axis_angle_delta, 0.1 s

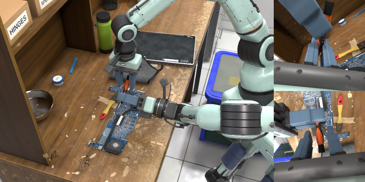R 391 -308 160, 0 0 -100, 69 -72 0, 34. L 416 -293 121, 68 -73 1, -49 -46 -74, 12. Camera 716 441 925, -31 -64 -70, -90 44 -1

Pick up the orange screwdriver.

right position: 0.8 0.6 0.6
left rotation: -0.67 0.74 0.00 18.3; gripper: 0.0
